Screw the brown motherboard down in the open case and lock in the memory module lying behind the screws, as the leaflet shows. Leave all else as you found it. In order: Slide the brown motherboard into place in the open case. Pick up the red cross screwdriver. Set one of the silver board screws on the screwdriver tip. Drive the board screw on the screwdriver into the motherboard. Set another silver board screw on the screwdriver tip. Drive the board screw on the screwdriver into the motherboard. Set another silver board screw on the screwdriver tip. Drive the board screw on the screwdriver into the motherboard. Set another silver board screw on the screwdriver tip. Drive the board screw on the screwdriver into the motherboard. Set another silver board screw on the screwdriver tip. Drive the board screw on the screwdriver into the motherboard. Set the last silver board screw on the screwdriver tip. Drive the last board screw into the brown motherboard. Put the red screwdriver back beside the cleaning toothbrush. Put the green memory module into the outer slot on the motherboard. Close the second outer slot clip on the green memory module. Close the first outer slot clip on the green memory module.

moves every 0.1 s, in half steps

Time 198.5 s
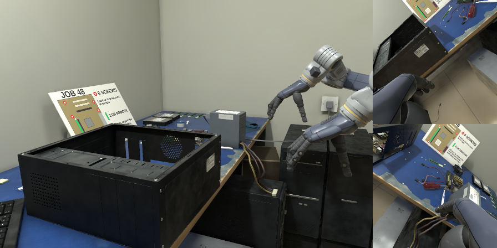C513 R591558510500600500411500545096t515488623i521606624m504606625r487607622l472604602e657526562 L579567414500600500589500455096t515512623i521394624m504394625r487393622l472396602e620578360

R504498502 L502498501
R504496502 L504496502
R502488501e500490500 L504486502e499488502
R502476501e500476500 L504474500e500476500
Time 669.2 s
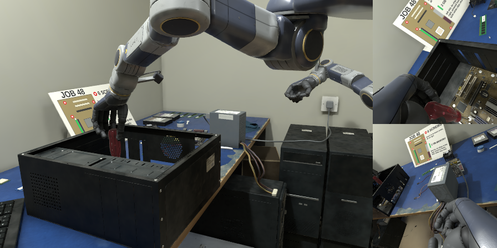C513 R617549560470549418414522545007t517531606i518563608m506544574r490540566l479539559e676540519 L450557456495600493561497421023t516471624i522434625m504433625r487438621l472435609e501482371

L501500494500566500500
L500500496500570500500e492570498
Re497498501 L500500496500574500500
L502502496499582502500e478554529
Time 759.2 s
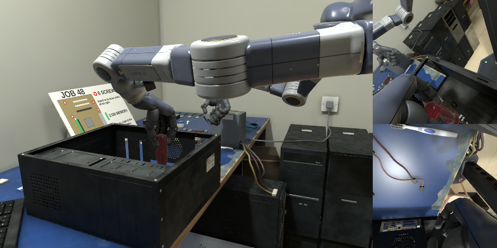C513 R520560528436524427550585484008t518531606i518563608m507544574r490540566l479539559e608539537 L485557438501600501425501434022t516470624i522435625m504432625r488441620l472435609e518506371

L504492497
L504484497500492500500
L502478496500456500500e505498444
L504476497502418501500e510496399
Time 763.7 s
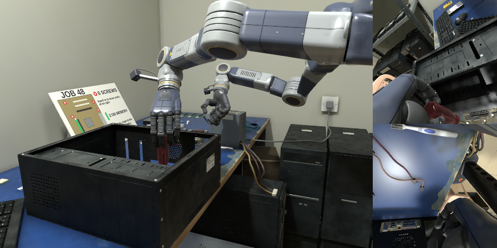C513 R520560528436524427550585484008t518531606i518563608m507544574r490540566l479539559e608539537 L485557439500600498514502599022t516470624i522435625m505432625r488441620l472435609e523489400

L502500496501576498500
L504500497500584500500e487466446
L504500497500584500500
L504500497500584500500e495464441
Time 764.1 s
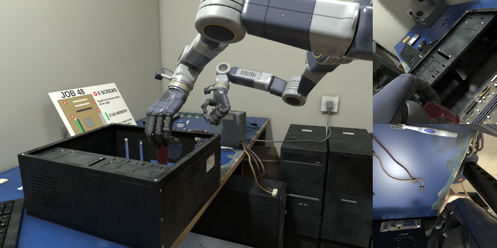C513 R520560528436524427550585484008t518531606i518563608m507544574r490540566l479539559e608538537 L485557439499600498569502572022t516470624i522435625m505432625r488441620l472435609e520481387

L504500497500584500500
L505500496500584500500e499474432
L505500496500584500500
L503500495500582500500e504486423
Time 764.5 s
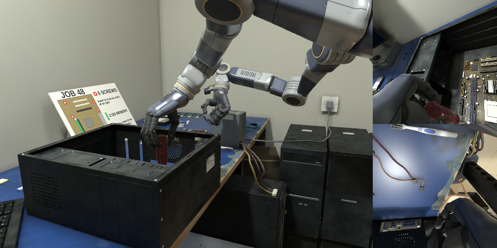C513 R520560528436524427550585484008t518531606i518563608m507544574r490540566l479539559e608538537 L485557439499600499599501515022t516470624i522435625m505432625r488441620l472435609e520475371

L503500495502582501500
L502500496502584501500e510498424
L502500496500580500500
L503500495501570498500e511504449
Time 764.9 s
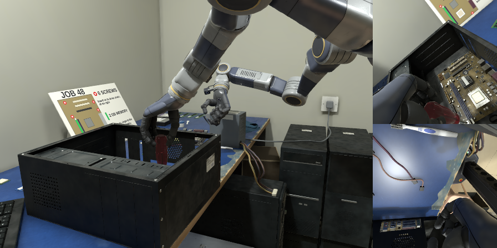C513 R520560528436524427550585484008t518531606i518563608m507544574r490540566l479539559e608538537 L486557439498600499588501453022t516470624i522435625m505432625r488441620l472435609e523474355

L502500496501564498500e510500464
L498500495500560500500
L497500494500558500500
L499500497501556498500e493590458
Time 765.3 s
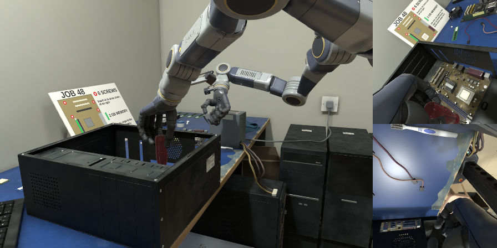C513 R520560528436524427550585484008t518531606i518563608m507544574r490540566l479539559e608538537 L486557439499600500557501418022t516470624i522435625m505432625r488441620l472435609e524478347

L500500496500560500500e493622465
Re497506501 L501500494502566501500e497632485
L501500494500572500500e495612513
L500500496499578502500
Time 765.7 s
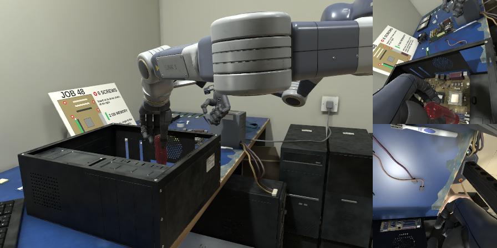C513 R519560528436524427550585484008t518531606i518563608m507544574r490540566l479539559e608538537 L486557438499600501511501401022t516470624i522435625m505432625r488441620l472435609e523503343

L501500498499584502500
L501500498499586502500
L501500498500586500500e476492594
L499500497497586501500
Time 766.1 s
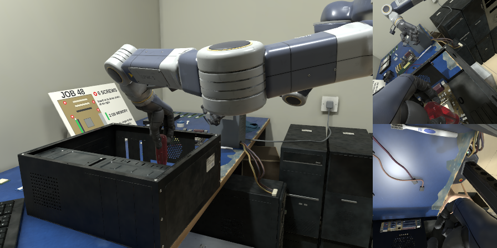C513 R520560528436524427550585484008t518531606i518563608m507544574r490540566l479539559e608538537 L486557438501600502449502414022t516470624i522435625m505432625r488441620l472435609e519508359

L499498497499568502500
L504498497500534500500
hold
hold
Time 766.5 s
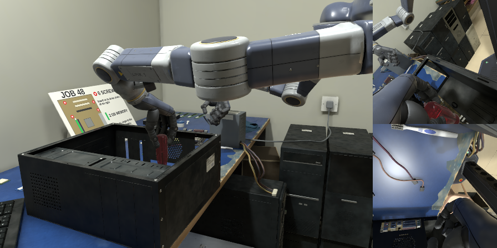C513 R519560528436524427550585484008t518531606i518563608m507544574r490540566l479539559e608539537 L485557438501600502425502434022t516470624i522435625m505432625r488441620l472435609e518506370

L502500496499500502500
L501496498
L500488500
L501482498500480500500
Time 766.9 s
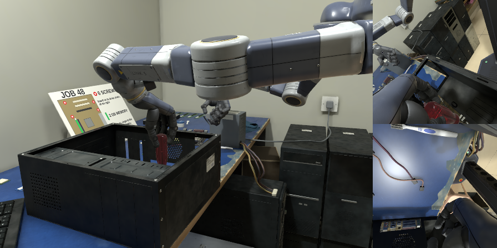C513 R520560528436524427550585484008t518531606i518563608m507544574r490540566l479539559e608539537 L485556438501600501425501434022t516470624i522435625m505432625r488441620l472435609e518505371

L504476497500438500500e505496421
L505474494500408500500
L505474494500400500500
L505480498502402501500e524480415
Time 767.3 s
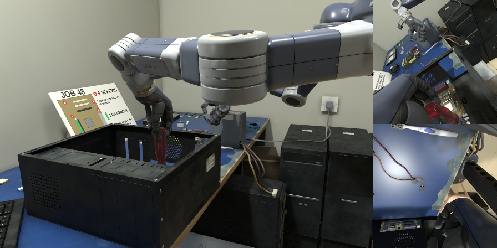C513 R520560528436524427550585484008t518531606i518563608m507544574r490540566l479539559e608539537 L485552438500600500475500403022t516470624i522435625m505432625r488441620l472435609e520504351

L505490503502412501500e518450439
L504496505502420501500e513434462
Re496498500 L504500502502426501500e508432484
L503498499503434499500
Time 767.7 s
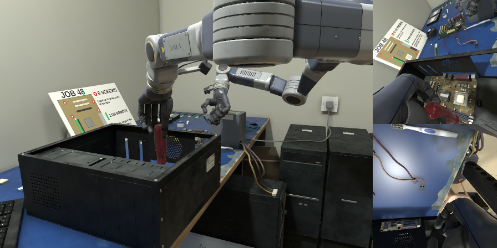C513 R519560528436524427550585484008t518531606i518563608m507544574r490540566l479539559e608538537 L486550439498600500537501407022t516470624i522435625m505432625r488441620l472435609e523491342

L503498499503436499500e504428518
L502496501500434500500e502420535
L504498500500432500500
L502498501500432500500e495464549
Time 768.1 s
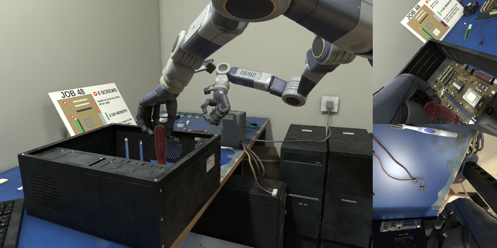C513 R520560528436524427550585484008t518531606i518563608m507544574r490540566l479539559e608539537 L486551439498600500577501436022t516470624i522435625m505432625r488441620l472435609e524476348

L500498500500422500500
L500498500502408501500e487486581
L500498500502400501500
L499498502500398500500e488510602
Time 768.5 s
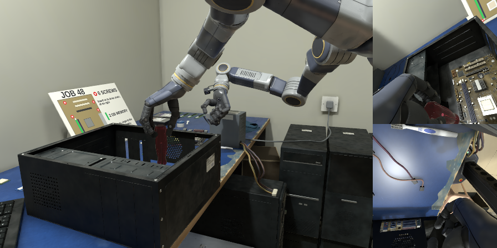C513 R519560528436524427550585484008t518531606i518563608m507544574r490540566l479539559e608539537 L485550439498600500600502497022t516470624i522435625m505432625r488441620l472435609e521473364

L500500500501396498500e494514603
L501500498501396498500
L504502497499398497500
L505502496499398497500e506544589
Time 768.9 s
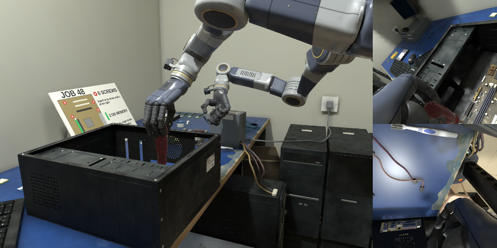C513 R520560528436524427550585484008t518531606i518563608m507544574r490540566l479539559e608539537 L485550440499600499573501569022t516470624i522435625m505432625r488441620l472435609e521479385

L503508495499398497500
L502514496500398500500
L502518496500426500500e516542560
L503518495500468500500
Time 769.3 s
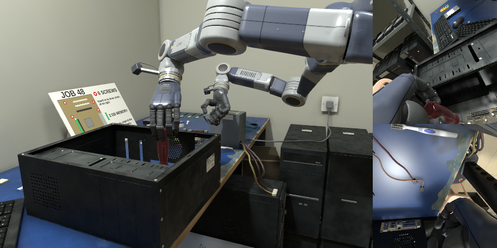C513 R519560528436524427550585484008t518531606i518563608m507544574r490540566l479539559e608539537 L485553439500600498511502599022t516470624i522435625m505432625r488441620l472435609e523488400

L503514495500494500500
L503510495
L502504496
hold
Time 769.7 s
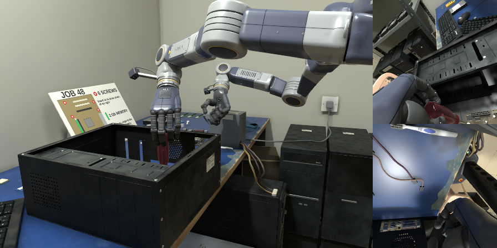C513 R520560528436524427550585484008t518531606i518563608m507544574r490540566l479539559e608539537 L485556439500600498508502600022t516470624i522435625m505432625r488441620l472435609e523490401

hold
hold
hold
L502500496
L501502498
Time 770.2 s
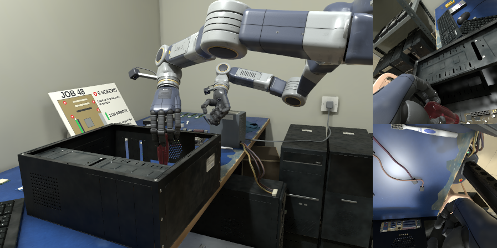C513 R520560528436524427550585484008t518531606i518563608m507544574r490540566l479539559e608539537 L485556439500600498508502600022t516470624i522435625m505432625r488441620l472435609e523490401

L501504498
L502504496
L502502496
L502502496
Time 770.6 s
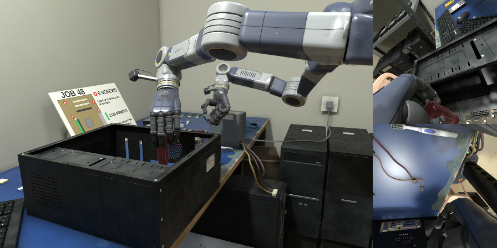C513 R519560528436524427550585484008t518531606i518563608m507544574r490540566l479539559e608539537 L484557439500600498508502600022t516470624i522435625m505432625r488441620l472435609e524491401

hold
hold
L504500497500536500500
L504502497500572500500
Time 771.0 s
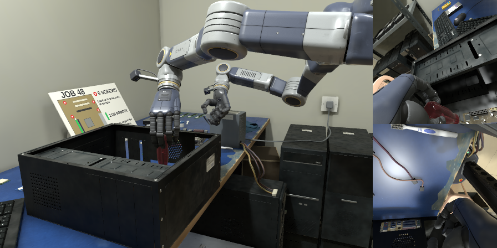C513 R520560528436524427550585484008t518531606i518563608m507544574r490540566l479539559e608539537 L484557439500600498519502598022t516470624i522435625m505432625r488441620l472435609e523490399

L504502497500582500500e487464443
L505500496500584500500
L505500498500584500500e493462440
L504500497500584500500
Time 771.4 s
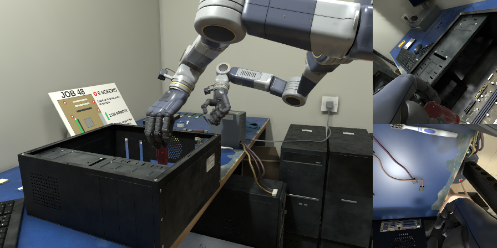C513 R520560528436524427550585484008t518531606i518563608m507544574r490540566l479539559e608539537 L485557439499600498574502567022t516470624i522435625m505432625r488441620l472435609e520481386

L504500497500582500500
L505500496502582501500e499478428
L505500496502584501500
L503500495500584500500e507488422
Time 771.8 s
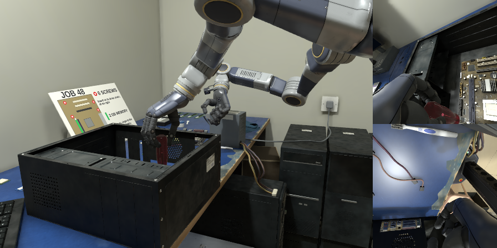C513 R520560528436524427550585484008t518531606i518563608m507544574r490540566l479539559e608538537 L485557439498600499600502508022t516470624i522435625m505432625r488441620l472435609e520476369

L503500495500582500500
L502500496500576500500e511498431
L501500498502548501500
hold
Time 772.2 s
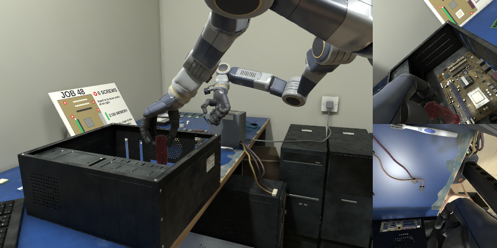C513 R520560528436524427550585484008t518531606i518563608m507544574r490540566l479539559e608539537 L486557439498600500590502457022t516470624i522435625m505432625r488441620l472435609e522475356

hold
L499500497
hold
L500502496
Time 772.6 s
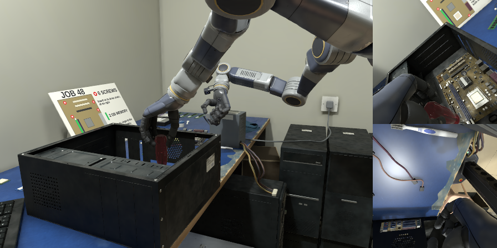C513 R520560528436524427550585484008t518531606i518563608m507544574r490540566l479539559e608539537 L486557439498600500590502457022t516470624i522435625m505432625r488441620l472435609e522475355

L502504496500504500500
L502504496500522500500
L503504495498540499500e505504478
L503504495498548499500
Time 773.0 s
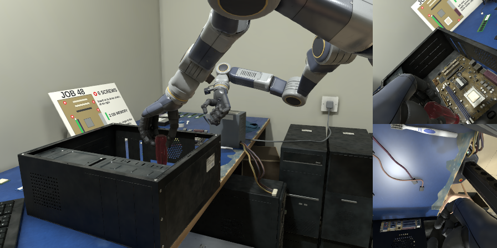C513 R520560528436524427550585484008t518531606i518563608m507544574r490540566l479539559e608539537 L486558439498600500582502443022t516470624i522435625m505432625r488441620l472435609e523475352

L501504494500550500500
L501504494500550500500
L500504496500550500500
L500504496500550500500e497556476
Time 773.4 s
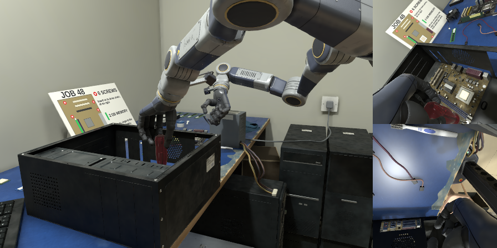C513 R520560528436524427550585484008t518531606i518563608m507544574r490540566l479539559e608539537 L486558439498600501555501416022t516470624i522435625m505432625r488441620l472435609e524481345

L500504496501550498500
L501504494501550498500
L503504495500548500500
L504504497500530500500t502464483e495534506
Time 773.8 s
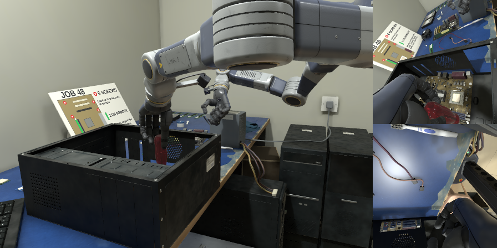C513 R520560528436524427550585484008t518531606i518563608m507544574r490540566l479539559e608539537 L486558438499600502521502402022t516470624i522434625m504432625r488441620l472435609e523495342

hold
hold
L502504496
L502504496500504500500
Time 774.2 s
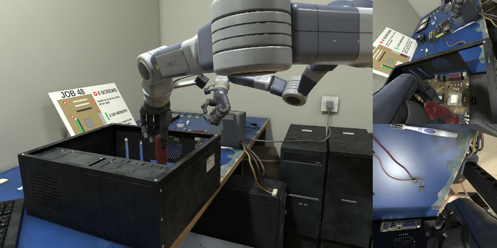C513 R520560528436524427550585484008t518531606i518563608m507544574r490540566l479539559e608538537 L486558438499600502517502401022t516470624i522434625m504432625r488441620l472435609e523496343

L500504496500520500500
L500504496498536499500
L502504496498542499500
L502504496500544500500e491522531
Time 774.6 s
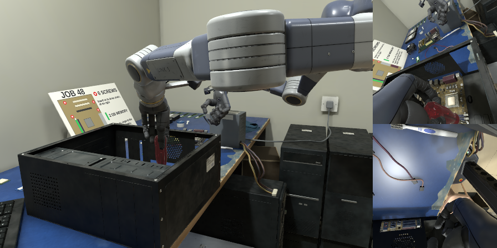C513 R520560528436524427550585484008t518531606i518563608m507544574r490540566l479539559e608538537 L486558438500600502495502400022t516470624i522434625m504432625r488441620l472435609e522501346

L502504496500544500500
L502504496497544501500
L502504496497546501500
L501504498500546500500
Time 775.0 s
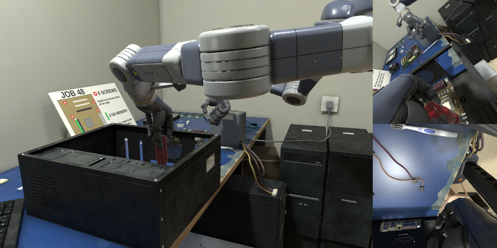C513 R520560528436524427550585484008t518531606i518563608m507544574r490540566l479539559e608538537 L485558438500600502463501407022t519470624i521434625m504433624r488441620l472435609e520504353

L501504498500544500500t498463483
L502504496498546499500e489494560
L502504496498546499500
L501504498500542500500t495463482i499520493
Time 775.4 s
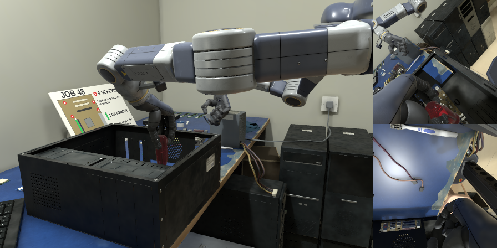C513 R520560528436524427550585484008t518531606i518563608m507544574r490540566l479539559e608539537 L485558438501600502435502424021t521470624i521434625m504434624r488441620l472435609e518503365

L503504499500528500500
Lt493463482
hold
hold
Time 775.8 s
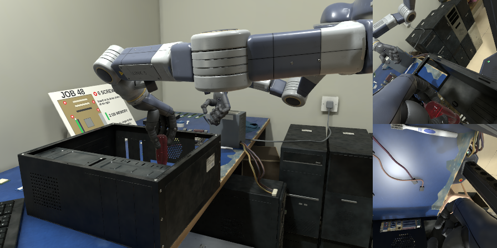C513 R520560528436524427550585484008t518531606i518563608m507544574r490540566l479539559e608539537 L485558438501600502427502432021t521470624i521434625m504434624r488441620l472435609e517503369

L502504496499514502500
L502504496499526502500t492464482m501516492
L503504499500530500500
L502504496500530500500
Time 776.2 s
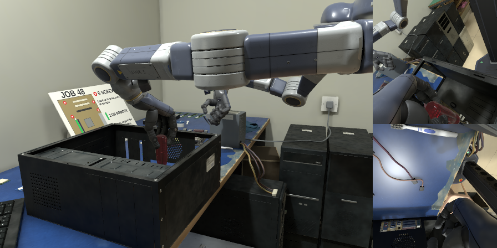C513 R520560528436524427550585484008t518531606i518563608m507544574r490540566l479539559e608539537 L485558438501600502418502442021t521470624i521434625m504434624r488441620l472435609e517503375

L502504496500530500500t491464482
L502504496497528501500
L505504496497520501500
hold
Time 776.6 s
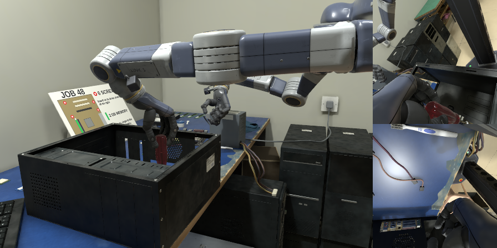C513 R520560528436524427550585484008t518531606i518563608m507544574r490540566l479539559e608539537 L485558438501600501410501457021t521470624i521434625m503434624r488441620l472435609e518502384

hold
Lt490464482m502516493
L504504497
Rt500497504i499504506m499500504
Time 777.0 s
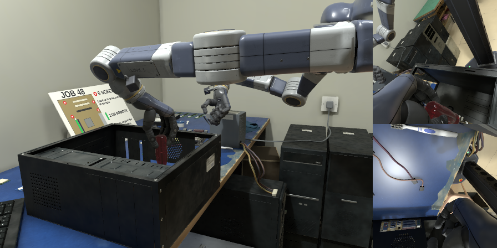C513 R520560528436524427550585484008t518531606i518563608m507544574r490540566l479539559e608539537 L485558438501600501410502457021t521470624i521434625m504434624r488441620l472435609e518502384

Rt500486514i498517515m499504521
Rt501474518i502531517m498526543
Rt498465512i503535509m499551545
Rt499470503i507524501m500553528
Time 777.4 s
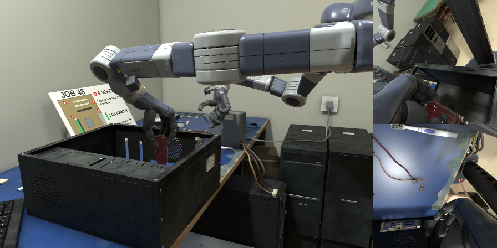C513 R520560528436524427550585484060t518506624i518595626m504566617r490540566l479539559e608539537 L485558438501600501410501457021t521470624i521434625m504434624r488441620l472435609e518502384

Rt497483499i506511498m502539508
Rt498493499i504503499m502519500
Rm501508500
hold
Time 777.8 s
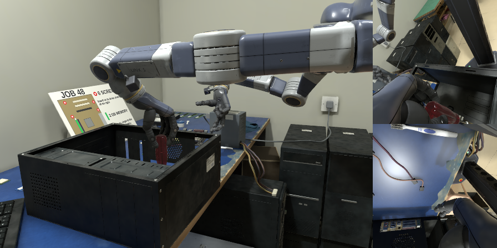C513 R520560528436524427550585484096t515488623i524606624m506606625r490540566l479539559e608539537 L485558438501600501410501457021t521470624i521434625m504434624r488441620l472435609e518502384

R500496496505498503500t500510501i500490501m500493500 L505504496500500500500
R498490487518488509500t500511501i500484501m500488500 L505504496500490500500
R497482480527480517500t500513501i500486501m500488500 L505502496500482500500e499498468
R497480476532478521500t500512500i500488500m500488500 L505500496500478500500
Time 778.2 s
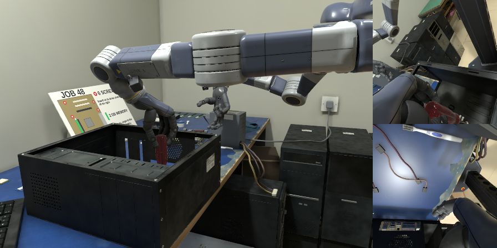C513 R519558526440528425544590499079t515499624i524591625m506596625r490540566l479539559e608538538 L485558438501600501414502450021t520470624i521434625m504433625r488441620l472435609e518502379

R495480475534478522500t500512500i500488500m500488500 L505500496500478500500t490463481m501516493
R497480476534476522500t500512500i500489500m500488500 L505498496500478500500
R496478478534476522500t500505500i500495500m500489500 L504496497500482500500
R495478475534476522500t500504500i500497500m500495500 L503492499t494464482
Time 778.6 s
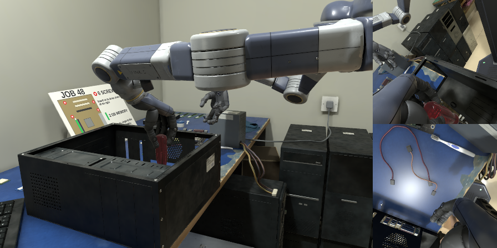C513 R518554521449539423526592529052t515512625i524579625m506581625r490540566l479539559e610536538 L485557438501600501424502435022t510469623i521435624m504430625r487441620l472435609e517503371

R496478473534476522500t500503500m500497500 L503482499501498503500t501465484i499517494m502521492r500501500
R497478476534476522500t500499500i500499500 L502464496501496503500t508465485i499513496m501520492r501506498
R498478474534476522500t500503500i500497500m500497500r500500499l500500499e504490509 L504444497500490500500t512465485i499511496e499470488
R498478474534476522500t500501500i500499500m500499500r499500500l500500501e506490510 L505422498500480500500t514465485i498510496m499519492r501508497e499460479
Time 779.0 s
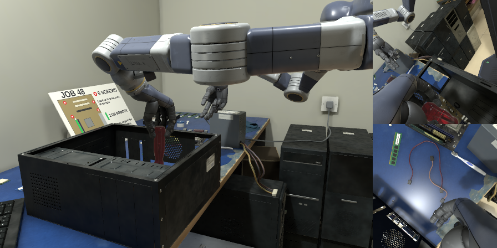C513 R517550516455550426503583555049t515514625i524577625m506578625r490540566l479539559e611535540 L485550438501600501427501432020t503470622i522439624m507430625r487438621l472435609e517499369

R498480474532478521500t500506500i500498500m500498500r500500499l500500499e502492505 L504406497500472500500t514465486e502456470
R498478474531478523500t500501500i500501500m500501500r500500501l500500501 L504398497500468500500e504454471
R498480474533478524500 L504398500503464499500t513464484i499513495r501505498e507452470
R497482476533478524500 L509402509509466496500e508460472
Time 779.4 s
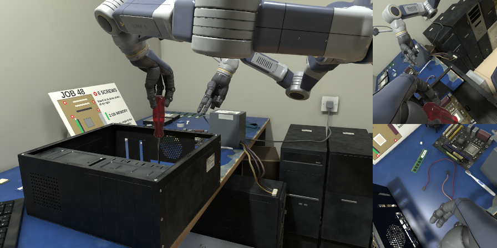C513 R516547511458561433478565572045t515517625i524577625m506577625r490540566l478539560e612533540 L485529438500600502445501416022t508470623i521437624m506430625r487441620l472435609e518489361

R497480476533478524500i500501500 L514412525519472490500t511463483i499515495r501503499e504480484
R497480476533478524500 L521440554534482482500e497514496
R499482477532480526500 L526468575548492478500e496550503
R499484477532480526500 L530488581552498478500t509463483i498517494e492574511
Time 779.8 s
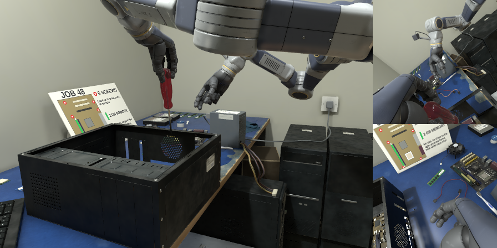C513 R515543506456569442455539580046t515516625i524577625m506578625r490540566l478539560e615534540 L490515451511596526460528413022t512470623i522436625m506431625r488442620l472435609e518491359

R499482477534478525500 L529508578552498478500e498592512
R500480475534478527500 L527544568546498481500
R500484473532480526500 L524574558538498484500t509463482m499519492r499500500e515624528
R500484475533480524500 L522580552535498484500e523616534
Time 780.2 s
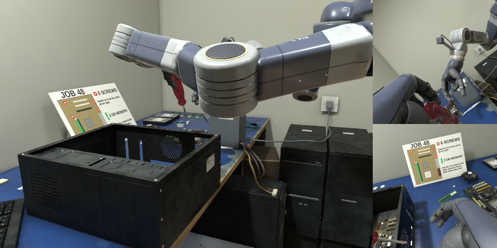C513 R514539502451574453438508578047t515516625i524578625m506578625r490540566l478539560e618535539 L496522468524579557468562428022t513470624i521435625m505431625r488443620l472435609e519514363

R500484475533478524500 L519576546532498485500e526594536
R500482475532478526500 L517564541528498490500i499518493r500498501e529580540
R500484478530480525500 L515552532523498491500e528566542
R501486480526484520500 L512538524517500493500t503463483i499520493e523544534
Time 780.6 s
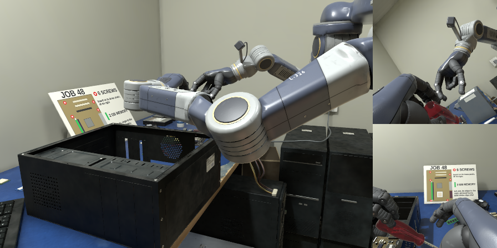C513 R513536498445575462428481566047t515516625i524578625m506578625r490540566l478539560e623537537 L499535477529564571475577441022t517470623i521434625m504432625r487442620l472435609e526532371

R501490485519488515500 L510524516511500497500
R501494489510492507500 L504512505
hold
L502498496501500498500
